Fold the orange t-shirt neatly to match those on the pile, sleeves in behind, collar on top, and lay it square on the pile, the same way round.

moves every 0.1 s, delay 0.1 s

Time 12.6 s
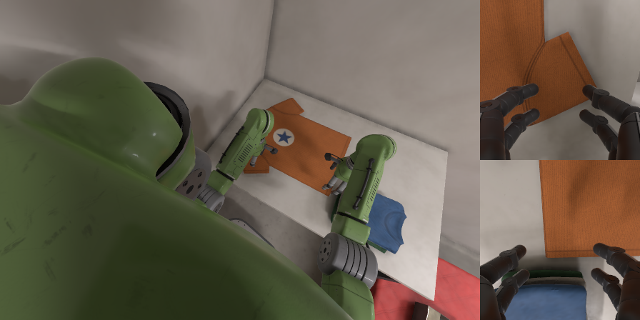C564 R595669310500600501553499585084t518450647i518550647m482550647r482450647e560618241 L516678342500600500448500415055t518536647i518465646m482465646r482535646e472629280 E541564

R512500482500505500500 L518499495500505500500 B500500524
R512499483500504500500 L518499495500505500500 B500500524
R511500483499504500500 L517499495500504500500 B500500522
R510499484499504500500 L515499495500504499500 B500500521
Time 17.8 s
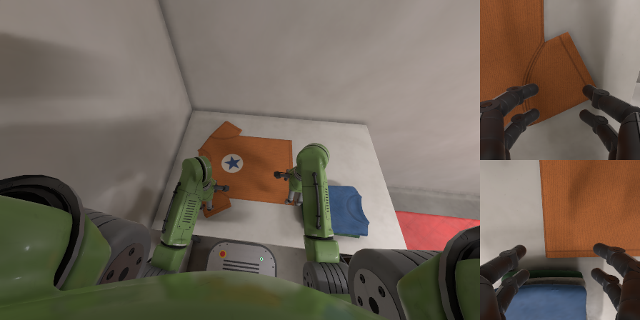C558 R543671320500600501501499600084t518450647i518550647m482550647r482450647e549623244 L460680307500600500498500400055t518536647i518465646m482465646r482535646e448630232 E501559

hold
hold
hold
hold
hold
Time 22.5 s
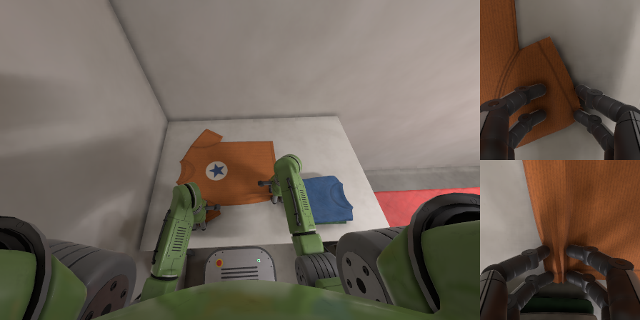C558 R539692324500600501494499600010t518485643i518510641m482510641r482490641e548630247 L458691297500600500505500400034t518526646i518476645m482475645r482526645e445633221 E497558

R500499501t500503501i500499502m500496501r500504501 L500501501t500481493i500525489m500525489r500475489
R500499501t500500502i500501503m500498502r500502502 L500500501t500492499i500510498m500510498r500490498
R500500502t500498501i500503502m500501501r500499501 L500499501t500498502i500502502m500504501r500496501
Rt500495503i500508504m500506503r500494503 L500499501t500499501i500500502m500502501r500498501
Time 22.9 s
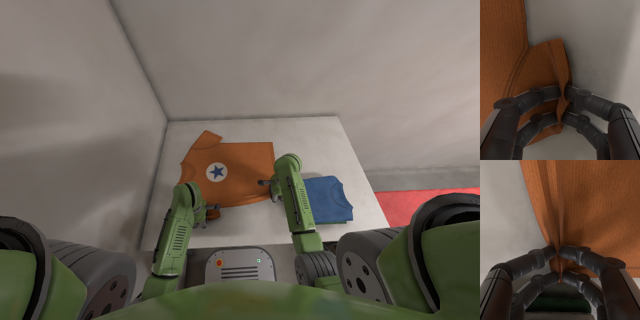C558 R539692324500600501494499600003t518488644i518507642m482509643r482491643e548630248 L458692298500600500505500400000t518510643i518494641m482492642r482509642e446633222 E497558

R500500501t500493503i500511504m500510504r500490504 L500500502t500502501i500497502m500499501r500500501
R500499501t500496502i500508503m500508503r500492503 Lt500504502i500493503m500494503r500505503
R500500501t500497501i500505502m500506502r500495502 L500500501t500507503i500490504m500491504r500508504
R500501501t500501501i500501501m500501501r500500501 L500500501t500504502i500495503m500494503r500505503
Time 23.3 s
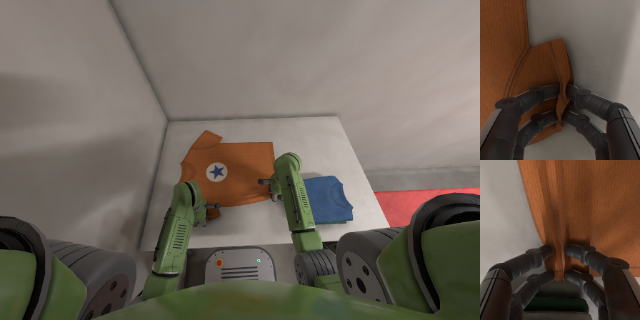C558 R539691325500600501494499600017t518483646i518516646m482516646r482484646e548630249 L458692299500600500506500400007t518512645i518490644m482490644r482511644e446634223 E497558

R500501502t500504498i500494498m500494498r500506498 L499501501i500495502m500495502r500504502
Rt500511496i500485494m500484494r500516494 L499501501t500499500i500499501m500499501r500501501
R500501501t500518492i500475488m500475488r500525488 L500501501t500495498i500506498m500506498r500494498
R499500502t500518491i500475486m500475486r500526486 L500502502t500489496i500516494m500516494r500484494
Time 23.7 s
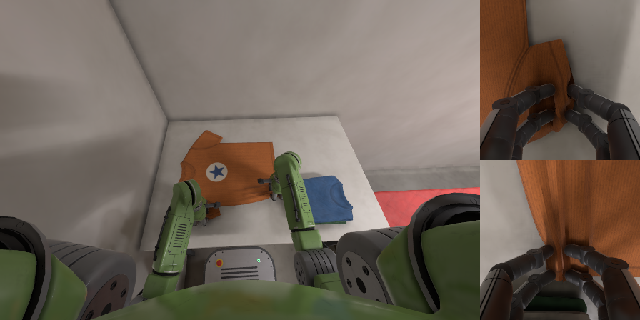C558 R539691326500600501494499600002t518489644i518508643m482509643r482491644e547630249 L458691300500600500506500400013t518515646i518486646m482486646r482514646e446634224 E497558

R499500502t500517492i500477488m500475487r500525487 Lt500482492i500526487m500526487r500474487
R500500501i500477487m500475486r500525486 L499500501t500482491i500526485m500526485r500474485
R500499501t500517491i500476487m500474486 L499500501t500482491i500525485m500527485r500473485
R500499501t500518491i500475486r500526485 L500500502
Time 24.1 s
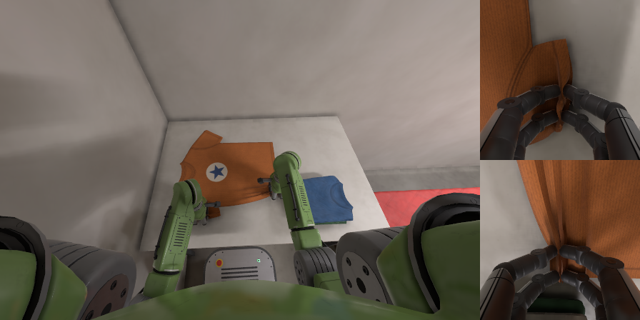C558 R539692327500600501494499600001t518491644i518507643m482508644r482492644e547630250 L458692300500600500505500400000t519509644i518494643m482492644r482508644e446634224 E497558

R500500502 Li500525485
Rm500474485 L500500501t500482491m500527484r500472484
Rm500473485 Li500526485
L500500500
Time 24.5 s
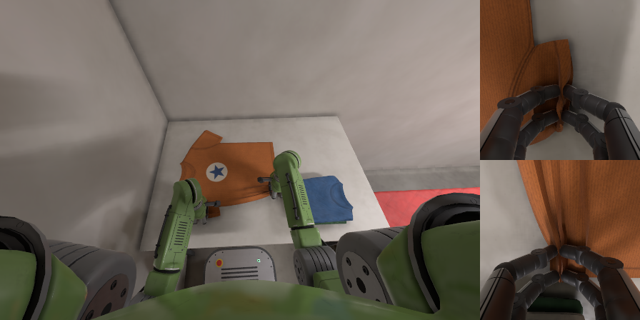C558 R539691327500600501494499600001t518491644i518507643m482508644r482492644e547630251 L458692301500600500505500400000t519508644i518493644m482492644r482509644e446634225 E497558

Rr500527485 Lt500482490
Rt500519490
R500500500
Ri500474485m500473484r500527484
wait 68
Lm500528484
hold
hold
hold
hold
hold
hold
hold
hold
hold
hold
hold
hold
hold
hold
hold
hold
hold
hold
hold
hold
hold
hold
hold
hold
hold
hold
hold
hold
hold
hold
hold
hold
R500497500 L500496502
R499493500 L500491504
R499492501 L500488505m500528483
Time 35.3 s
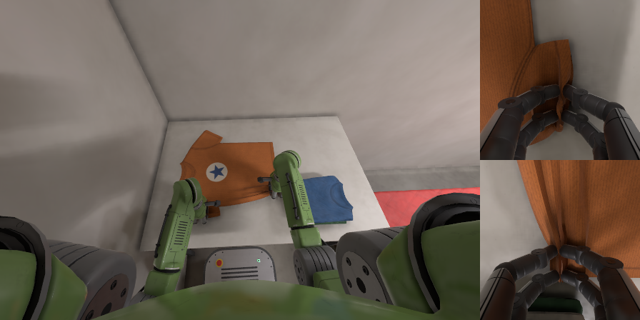C558 R539691328500600501494499600000t518491644i518507644m482508644r482492644e547630251 L458690301500600500505500400000t519508644i518493644m482492645r482508644e447634226 E497558

R499492502 L500488505
R500492503 L499488508
R500491506 L499486512501500500500
R500491509 L499484516r500472484
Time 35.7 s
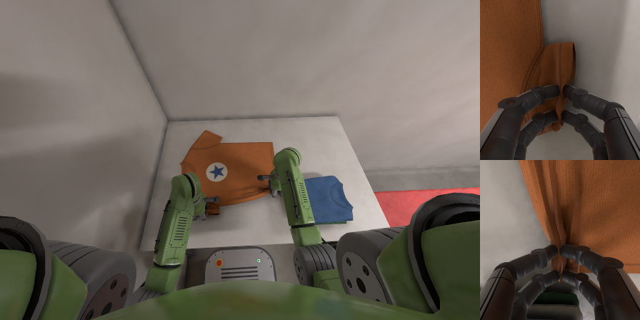C558 R539688328500600501494499600000t518491644i518507644m482508644r482492644e547629252 L458686304500600500505500400000t519508644i518493644m482492645r482508644e447633228 E497558

R499490511 L500482520501500500500
R499489512 L500481523501500500500
R499487513 L499479524502500500500
R499486514 L499477525i500527484
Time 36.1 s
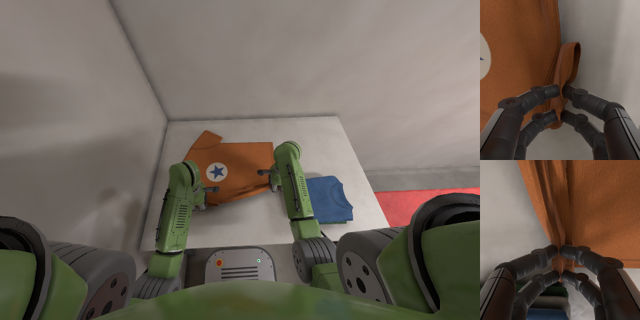C558 R538683333500600500494499600000t518491644i518507644m482508644r482492644e547627258 L457678313500600502506502400000t519508644i518493644m482492645r482508644e449631238 E497558

R499486514 L499475526502500500500
R500485514 L499474527502500501500
R500485515 L499474528502500501500
R499485515 L499474528502500500500
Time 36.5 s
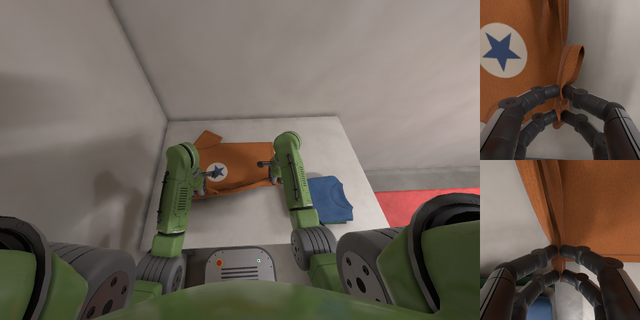C558 R538677340500600501494499600000t518491644i518507644m482508644r482492644e546624264 L457668325499600504505504400000t519508644i518494644m482492645r482508644e450628250 E497558

R499485515 L499474528502500500500
R499485515 L499474527503500500500
R499486514 L499475526
R499486513e499496509 L499476525502500500500e501482525
